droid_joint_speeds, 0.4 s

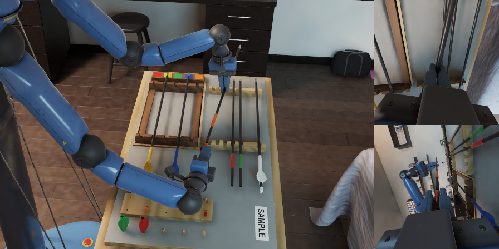R joints 7 26 46 91 -88 -18, 596 -53 175, 16 99 0, 0 0 -100, 16. L joints 12 33 74 3 -99 70, 646 323 174, 15 -2 -99, 98 -16 15, 8. Torso joints 793. Base. Camera 626 -1285 1229, -6 79 -61, 100 9 1

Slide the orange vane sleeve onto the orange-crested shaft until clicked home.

[-0.03, 0.00, 0.00, 0.01, 0.02, 0.00, 1.00, 0.00, 0.00, 0.00, 0.00, 0.00, 0.00, 1.00, 0.000, 0.000, 0.000, 0.000]
